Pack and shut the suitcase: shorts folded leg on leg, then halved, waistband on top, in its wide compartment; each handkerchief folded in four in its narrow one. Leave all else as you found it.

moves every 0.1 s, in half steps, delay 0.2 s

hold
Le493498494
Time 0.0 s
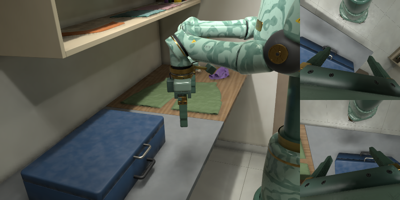C523 R531606513500600500490500401110e604549514 L517605447501600499489499401110e567545395

Le482496484
Le476496478
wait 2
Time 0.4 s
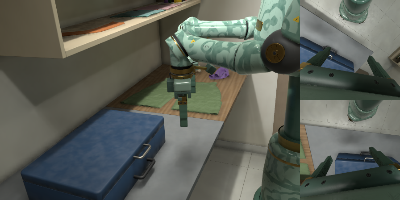C523 R531606513500600500490500401110e604549514 L517605447500600499489499401110e564544393

R502498499 L503498501
hold
hold
hold
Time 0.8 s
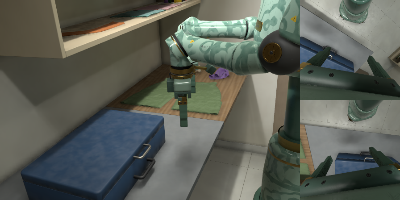C523 R531606513500600500490500401110e604549514 L517605447500600499489499401110e564544392

B500500495
B500500482
B500500464
B500500449
B500500439
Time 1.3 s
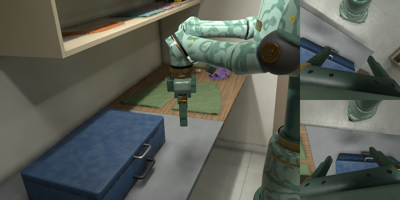C523 R534606516500600500486500401110e608549514 L517605450500600499486499401110e561544394

B500500435
B500500436
B500500444
B500500458
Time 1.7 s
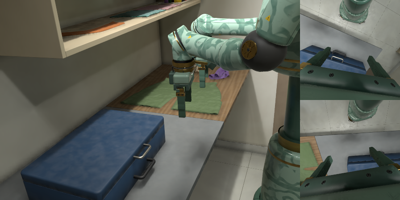C523 R549606527500600500468500405110e622549512 L521605465500600499468499405110e553544403

B500500474
hold
hold
hold
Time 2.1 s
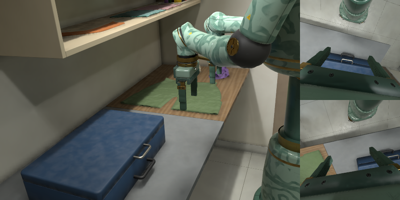C523 R559606533500600500458500409110e628549510 L524605474500600499458499409110e550544408

hold
hold
R502484519504512505500 L488472497507502510500
R505466538509524509500 L472442493512506521500
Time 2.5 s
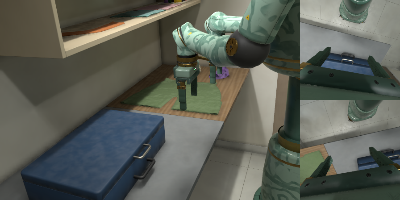C523 R558606532500600500458500409110e628549510 L524605474500600499458499409110e550544408

R505460544511528510500 L467432491515506526500
R505460544513528509500 L465430492515506526500
R504460545512528507500 L466432494514508524500
R504460545511530510500 L466430494515508526500
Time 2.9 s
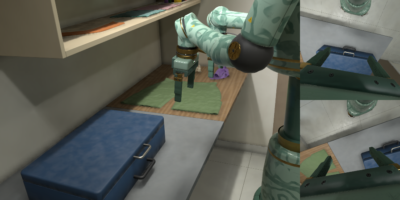C523 R559599540494600507444503417110e630549510 L518594473486599509455501411110e550546400

R504460547511530510500 L466430494515506526500e481498465
R506460546511528510500 L466430494515506526500
R504460545511528510500 L468430493515506526500
R504460545511528510500 L468428493515506526500
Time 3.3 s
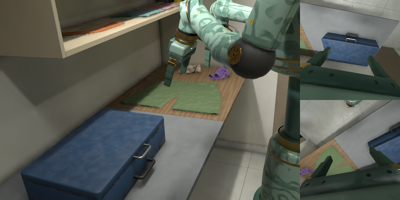C523 R561590550490598517427505432110e630549509 L511579472469593520450502414110e547546393

R504460545511528510500 L468428493514506524500
R506460546513530509500 L466428494514508524500
R506460546512530507500 L466430494515508526500e469486466
R505458544511528508500 L469428495515506526500e469484466
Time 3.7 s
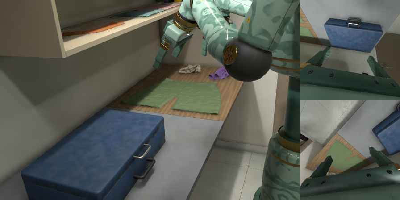C523 R562582560488595528414503449110e628550508 L504563471454583532445502416110e543544387

R505460544511528510500 L471428494516506525500
R506462541511526510500 L471432494516506524500
R504476527507516506500 L482458495510504515500
R502492510503506501500
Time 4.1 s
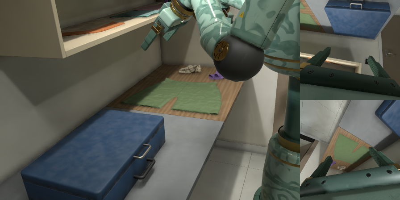C523 R563573569489592538405501469110e624550509 L497548470441568544441501420110e536541380

L500498500
hold
hold
R499498498 B503500494
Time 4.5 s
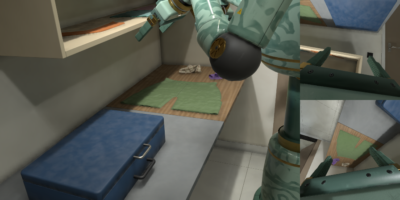C523 R564571572489591541403500474110e623549509 L495544469439564546440500420110e536540379

B507499483
B512498470
B517497459
B522496449
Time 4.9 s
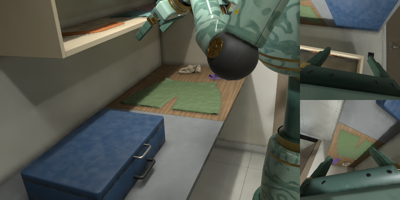C523 R568571574491591541402500479110e624550510 L495544475441564549436500423110e531540384

B525496440
B527495433
B529495430
B530494428
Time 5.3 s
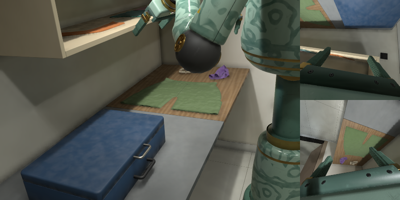C523 R580571584497591542400500493110e627550511 L494544497449564557426500433110e514540403

B530494428
B529494430
B527495435
B524496442
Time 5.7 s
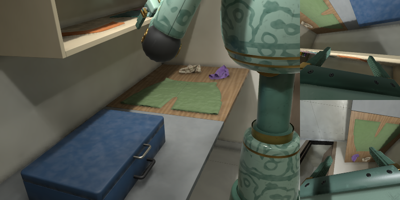C523 R601571593506591542401500514110e632550513 L498545527462564567413500451110e498540431

R503498496 B521497450
B517497461
B512498472
B506499484
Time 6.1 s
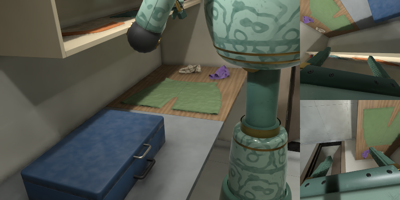C523 R619571598513591540405500531110e635549513 L506545549474564572406500466110e490540453

hold
hold
hold
hold
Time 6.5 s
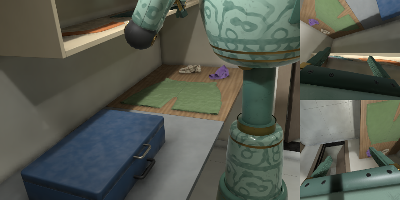C523 R623571598515591539406500534110e636549513 L509545554477564573405500470110e489540457

hold
hold
hold
hold
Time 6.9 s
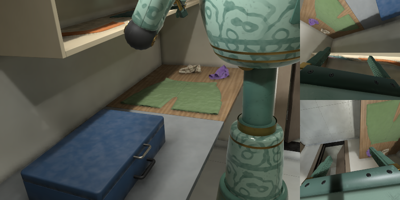C523 R623571598515591539406500534110e636549513 L508545554477564573405500470110e489540457

hold
R500504500 L500504500e506508499
R500510500e500510500 L500510500e518520496
R500518500e500520500 L500518500e524532495
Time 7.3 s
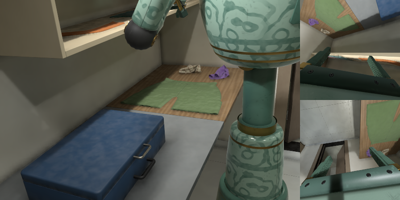C523 R623571598515591540406500534110e636550513 L509544554477564573405500470110e490541457

R500526500e500528500 L502526499e525540497
R502534499e500536500 L500534500e525548497
R500540500e500540500 L500542500e524552495
R500548500e504542498 L500548500e523554492
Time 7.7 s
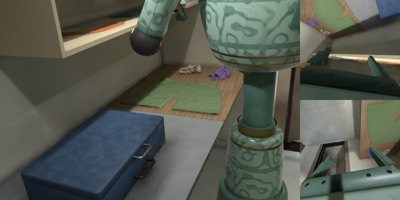C523 R623577598515591539406500534110e636555513 L509551554477564573405500470110e495549456

R500552500e505542497 L500552500e522552490
R499546498e504542498 L499544498e517548494
R501542497e499542498 L501540497e514548498
R502542499e500542500 L500542500e514548498
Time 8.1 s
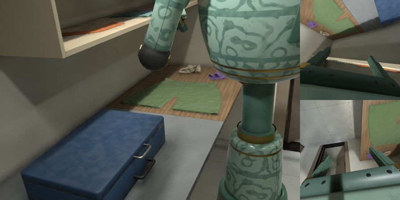C523 R623587598515591539406500534110e637564512 L508560554477564573405500470110e499560454

R500540500e500542500 L500542500e515548499
R500540500e500542500 L500540500e515546499
R500542500e500542500 L500542500e514546498
R499542498e500542500 L500542500e513546498
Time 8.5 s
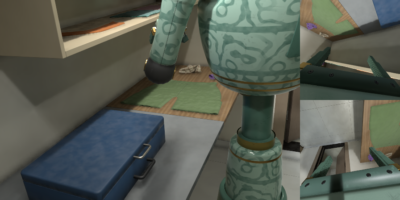C523 R623596598515591539406500534110e637573512 L509569554477564573405500470110e502570454

R499542498e500542500 L499540498e513546498
R500540500e498542501 L499540498e513546498
R500540500e498542501 L502540499e512546501
R500540500e500542500 L500542500e513546500
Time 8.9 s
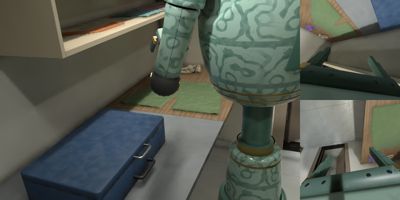C523 R623605598515591539406500534110e637582512 L508578554477564573405500470110e505580453

R500540500e500542500 L500540500e513546500
R502542499e500542500 L500542500e513546498
R502542499e500542500 L500540500e511546499
R499542498e500542500 L500542500e513546498
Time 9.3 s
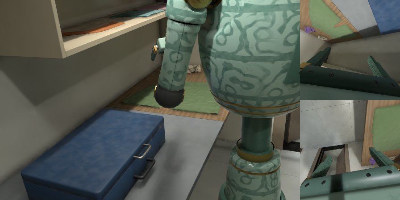C523 R623614598515591539406500534110e637592512 L509587554477564573405500470110e508590453

R499542498e500542500 L499544498e513546498
R500540500e498542501 L499540498e513546500
R500538500e496542502 L500538500e514544502
R500542500e498542501 L500542500e513544500
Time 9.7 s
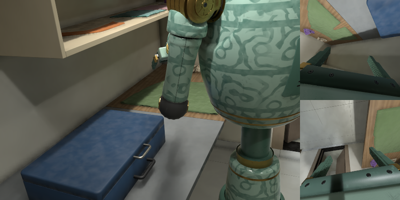C523 R623623598515591539406500534110e637601512 L508597554477564573405500470110e510600453

R500542500e500542500 L500542500e513544500
R502540499e500542500 L502540499e516544501
R502538499e498542501 L502538499e516544501
R500540500e498542501 L500538500e516544501
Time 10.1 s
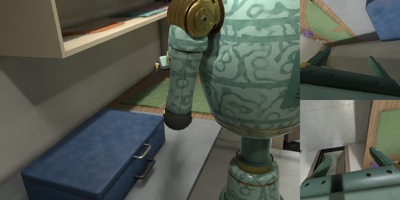C523 R623633598515591540406500534110e637610512 L509607554477564573405500470110e513609453

R500540500e498542501 L500540500e518544500
R499540498e498542501 L500540500e521544501
R499536498e496542502 L499534498e524544504
R500526500e494540505 L499526498e526542508
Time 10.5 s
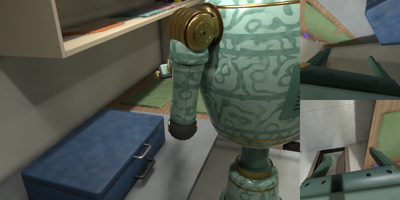C523 R623641598515591539406500534110e636619512 L509614554477564573405500470110e517619453

R500516500e495528504 L500518500e525528506
R500510500e498512501 L500510500e521514503
Le515502499
hold
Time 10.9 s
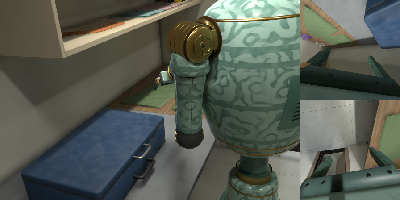C523 R623646598515591539406500534110e635625513 L508619554477564573405500470110e522625454

hold
hold
R500500500 L500500500e479500499
Le437498499
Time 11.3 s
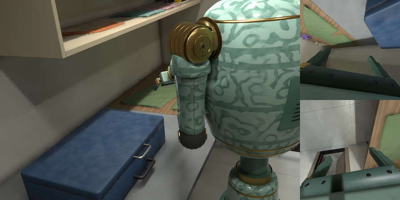C523 R623646598515591539406500534110e635625513 L509619554477564573405500470110e523625454

Le405492501
L500500500e394482506
Le393474509
Le398466513
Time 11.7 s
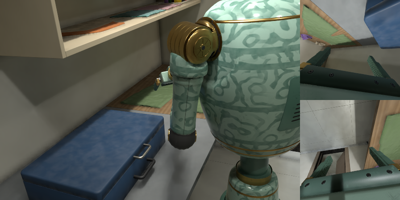C523 R623646598515591539406500534110e635625513 L509619554477564573405500470110e506623455

L502502499e402458518
Le406452522
Le414446525
L502500499e421440529
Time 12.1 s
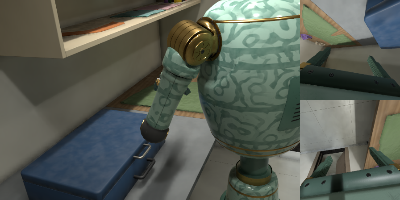C523 R623646598515591539406500534110e635625513 L509619554476564573405500469110e486615459

Le428436530
L502500499e436432533
Le443430534
Le449426537
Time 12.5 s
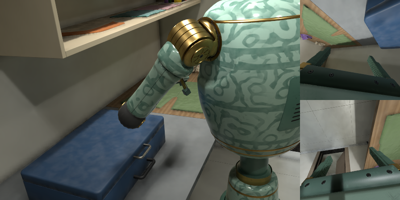C523 R623646598515591539406500534110e635625513 L509619554476564573405500469110e470601466

L502500499497502499500e456424538
Le463424539
L502502499e471422541
Le478418542
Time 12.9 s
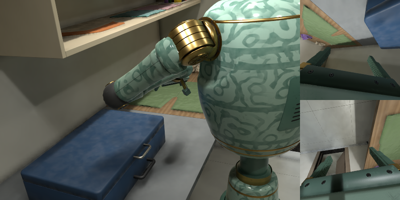C523 R623646598515591539406500534110e635625513 L509619554477564573405500470110e461586474

Le485416543
L501500497500500500460e492416544
L495508480494500507460e497438530
L487520453486502518460e497476508
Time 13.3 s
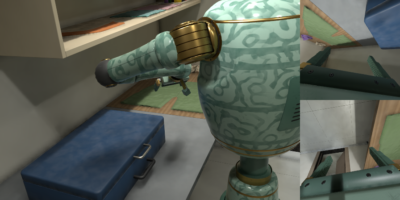C523 R623646598515591539406500534110e635625513 L509619554477564574405500470110e458568483

L484528434483504524470e500506496
L484530430482504526500e501518493
L484530430481504529500e504522494
L484530430481504529500e503526492
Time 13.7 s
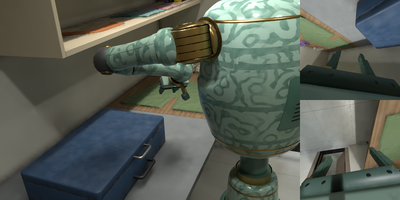C523 R623646598515591539406500534110e635625513 L506624544469566568405485472045e458566483

L483528431482502528500e504532489
L483528431482502528500e505536487
L483530431482504526500e509540482
L484530430482504526500e507544477
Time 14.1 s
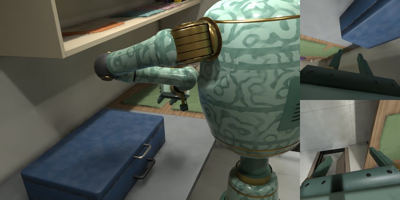C523 R623646598515591539406500534110e635625513 L502630529457567560410462478045e458572481

L483528431482502528500e509550472
L483526431482502528500
L484526434482502526500
L489516459488502517500e506544453
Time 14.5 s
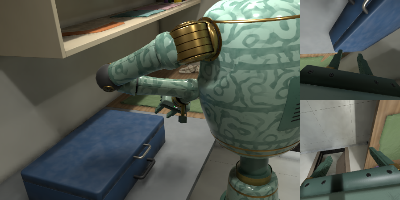C523 R623646598515591539406500534110e635625513 L498636514445564553419442487045e460582475

L495506485e504520476
Le501506493
hold
hold
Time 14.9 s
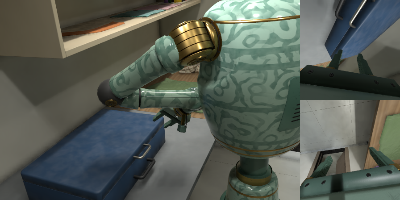C523 R623646598515591539406500534110e635625513 L496639507439562549426434492045e460588468

L500502496499500503500
L494514483494502510500
L487526468489502519500e513542439
L483532459486502522500e521554415
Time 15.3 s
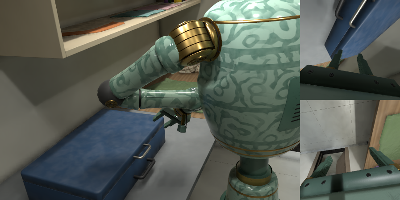C523 R623646598515591539406500534110e635625513 L496640506438562549427432493045e461590467

L481534456485504525500e521546419
L484534457485504525500e522536434
L484532457485504525500e521528446
L484532457485504525500e520522453
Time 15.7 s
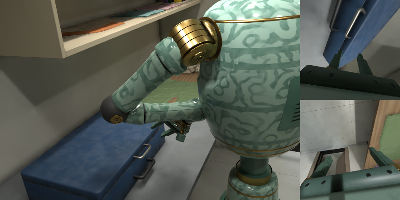C523 R623646598515591539406500534110e635625513 L492647498429555544439421502045e465600450

L484532457484502523500e520520457
L485532459484502523500e520518462
L485530463486504522500e518516467
L492518477493502512500e511508481
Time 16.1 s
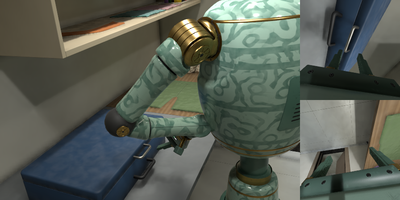C523 R623646598515591539406500534110e635625513 L489654489421547540454412513045e469604441

L498506492497500504500
hold
hold
L486506504500500500493
